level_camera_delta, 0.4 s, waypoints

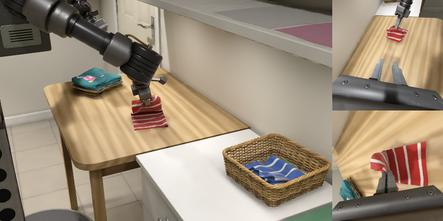R -93 604 1461, 9 84 53, 22 50 -84, 3. L -282 433 1720, 56 72 -41, -80 33 -51, 26. Camera 691, -1 40 91, 100 2 0

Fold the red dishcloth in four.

R506522468516498503501 L500500500
